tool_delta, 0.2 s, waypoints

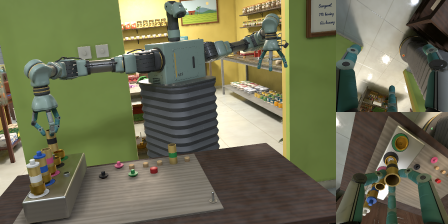R -498 322 1193, 1 100 1, 100 -1 10, 29, tips 0 -22 146, 21 12 146, -19 10 146. L 553 223 1756, 0 100 0, -36 0 -93, 142, tips 0 82 147, 71 -41 147, -71 -41 147. Base. Camera 561, -2 23 97, 100 10 0

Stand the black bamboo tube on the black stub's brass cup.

R499498508501499503485t500512495i485491493m516491492 L500500500 B500500500
